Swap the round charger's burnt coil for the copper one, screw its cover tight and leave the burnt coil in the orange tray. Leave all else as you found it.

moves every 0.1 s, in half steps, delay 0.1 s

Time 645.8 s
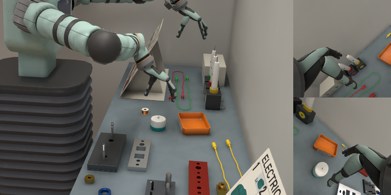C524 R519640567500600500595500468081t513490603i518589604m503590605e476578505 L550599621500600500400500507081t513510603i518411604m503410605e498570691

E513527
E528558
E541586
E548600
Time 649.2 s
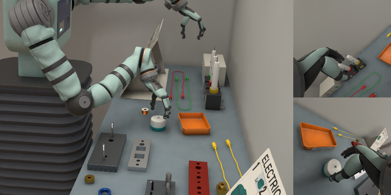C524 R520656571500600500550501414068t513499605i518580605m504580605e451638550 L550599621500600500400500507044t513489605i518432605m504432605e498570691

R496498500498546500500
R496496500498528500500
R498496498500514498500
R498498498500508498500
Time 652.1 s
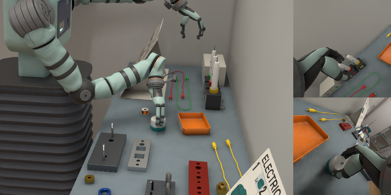C524 R520665571500600500506500400046t513511604i518569605m503570605e451636565 L550599621500600500400500507044t513489605i518432605m504432605e498570691

Rt503540486i499473494m501482496
R498500498
R498510498
R498520498500496500500e510500471
R498520498502474502500
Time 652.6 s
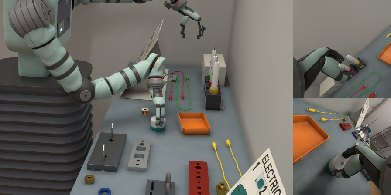C524 R520665571501600499506499400046t513511605i517569605m503570605e452636563 L549599622500600500400500507044t513489605i518432605m504432605e498570691

R498518498502448502500e499510418
R500518500502420502500t502540486m501484497e496506386
R502516500502400502500e510484347
R500516500500392502500e525452330
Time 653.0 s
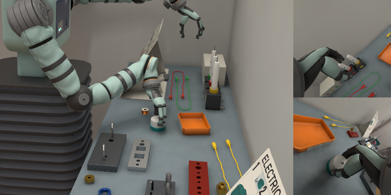C524 R520665571501600500550499413045t516511605i516569605m502569605e452636540 L549599622500600500400500507044t513489605i518432605m504432605e498570690

R498518500500390502500
R498518500500390504500
R498516498500390504500 L502498500
R498516498502390504500
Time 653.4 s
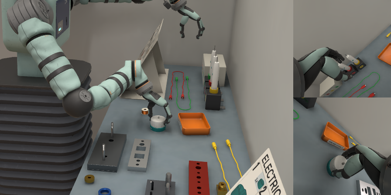C524 R519665571501600499597499478045t514510604i516568605m502568604e457619510 L549599621500600500400500507044t513489605i518432605m504432605e498570691

R498516498502392504500e511414427
R496516500500392504500e523414448
R496516500500392502500e534414472
R496516498502402502500e542420491
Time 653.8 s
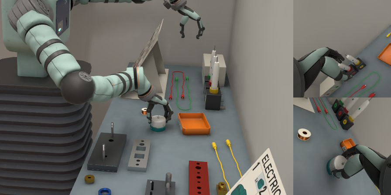C524 R519665571500600499583501556045t515510604i516567605m502568604e462600498 L549599621500600500400500507044t513489605i518432605m504432605e498570691

R498514496502412502500e543438509
R500516496498412502500e530488522
R500514498498404500500e518534535
R498514498502394502500
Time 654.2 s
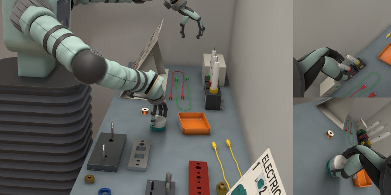C524 R519665571500600498528501596045t518510604i517567605m503567604e468594501 L549599622500600500400500507044t513489605i518432605m504432605e498570691

R498514498502392502500
R498514500500392502500
R498514500500390502500
R498514500500390500500
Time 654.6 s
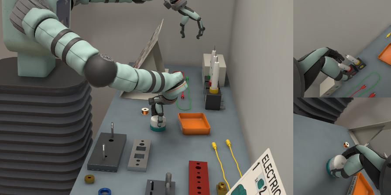C524 R519665570500600500449500586045t518510604i516567605m503567604e478598516 L549599621500600500400500507044t513489605i518432605m504432605e498570691

R498514500498392500500
R500514500498392500500e539496598
R500514500498390500500
R500514500498390500500
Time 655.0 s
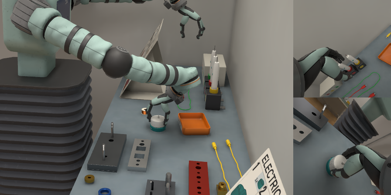C524 R519665570500600501402500522045t518510604i516568605m502567604e486596534 L549599621500600500400500507044t513489605i518432605m504432605e498570691

R500514500498392500500
R500512500500392500500e504504536
R500514502500392500500e501504518
R500514502498390500500
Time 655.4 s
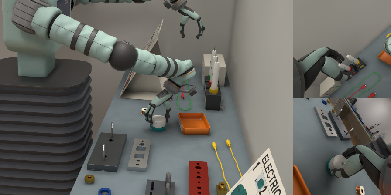C524 R519665570500600500417500444045t518511604i516568605m502568605e488595541 L549599621500600500400500507044t513489605i518432605m504432605e498570691

R498514502498390500500
R498514502500392502500
R498514502500392502500
R498514502500402500500
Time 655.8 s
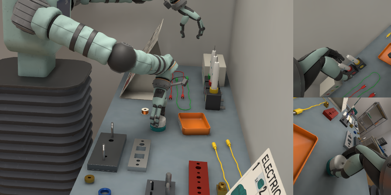C524 R520665570500600500485500401045t517511604i516568605m502568605e485599535 L549599622500600500400500507044t513489605i518432605m504432605e498570691

R496514500502418500500
R496510500500442500500t500524495i501486498m501492499
R496502500500474500500t500502500i500499500m500499500
R498498500t500499500i500501500m500501500
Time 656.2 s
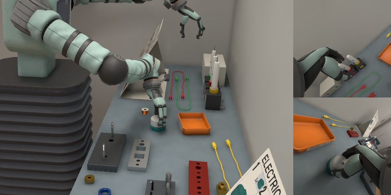C524 R520665570501600499537499407046t517510604i517568605m502568605e480604527 L549599621500600500400500507044t513489605i518432605m504432605e498570691

R498498500500498502500t500499500i499501500m500501500
Rt500499500i500502500m500502500
Rt500499500i500503500m500503500
Rt499492499i500508500m500508500
